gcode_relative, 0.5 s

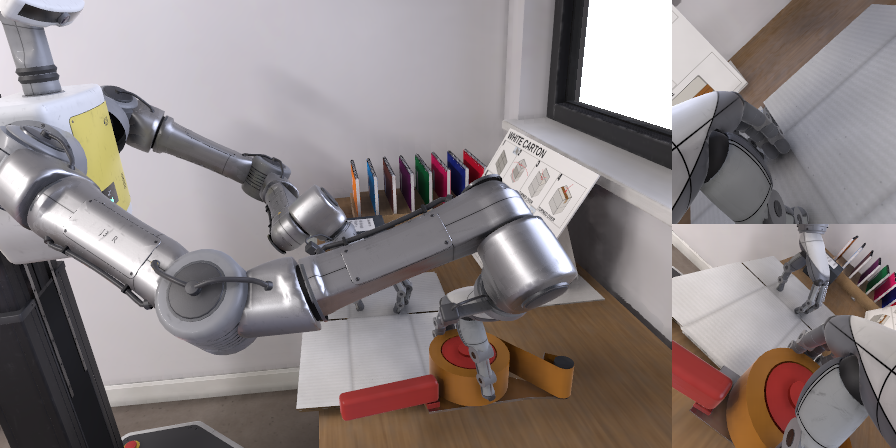R 669 -453 907, 0 0 -100, -7 100 0, 102, tips 9 -7 133, 26 112 134, 7 111 135, -12 109 131. L 613 -150 828, 0 0 -100, -96 28 0, 59, tips 13 -14 134, 23 -88 135, 6 -91 135, -11 -94 131. Base. Camera 449 -988 1365, 10 92 -38, 99 -15 -9

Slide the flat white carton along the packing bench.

T1 G91 G1 X0.2 Y-0.3 Z-0.3 A0.0 B0.0 C0.0 S86.7
T1 M100 (thumb) -1.0 -1.2 0.0
T1 M100 (ring) 1.4 0.9 0.3
T2 G91 G1 X-6.1 Y-53.0 Z0.0 A0.0 B0.0 C0.0 S66.2
T2 M100 (thumb) -0.1 3.0 -0.2
T2 M100 (index) 0.3 -1.7 0.6
